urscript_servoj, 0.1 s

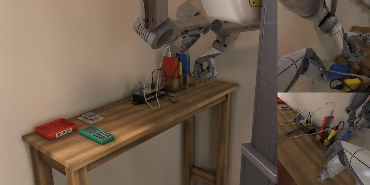R joints 48 26 -51 59 74 -55 -20, 707 -140 39, -24 1 -97, 63 76 -14, 12, tips 16 31 122, 18 71 124, 7 47 80, -11 43 71. L joints 50 0 -45 56 5 -46 -7, 804 -72 167, 52 29 -80, -53 84 -4, 0, tips 17 -43 133, 18 -59 134, 7 -48 68, -11 -46 60. Torso joints 834. Base. Camera -573 415 449, 93 -18 -31, -21 -98 -4
servoj([0.8414, 0.4541, -0.8917, 1.0289, 1.2948, -0.9646, -0.3462]) # right
rq_move(225) # right
set_thumb([0.016, 0.031, 0.122]) # right
set_index([0.018, 0.071, 0.124]) # right
set_middle([0.007, 0.047, 0.080]) # right
set_ring([-0.011, 0.043, 0.071]) # right
servoj([0.8803, 0.0022, -0.7906, 0.9825, 0.0810, -0.8060, -0.1184]) # left
rq_move(255) # left
set_thumb([0.017, -0.043, 0.133]) # left
set_index([0.018, -0.059, 0.134]) # left
set_middle([0.007, -0.048, 0.068]) # left
set_ring([-0.011, -0.046, 0.060]) # left
set_torso([0.834])
set_base([0.000, 0.000, 0.0000])

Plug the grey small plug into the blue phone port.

servoj([0.8415, 0.4558, -0.8915, 1.0321, 1.2941, -0.9662, -0.3436]) # right
rq_move(224) # right
set_thumb([0.017, 0.031, 0.122]) # right
servoj([0.8781, -0.0012, -0.7932, 0.9656, 0.0788, -0.7932, -0.1160]) # left
set_thumb([0.021, -0.077, 0.115]) # left
set_index([0.025, -0.027, 0.116]) # left
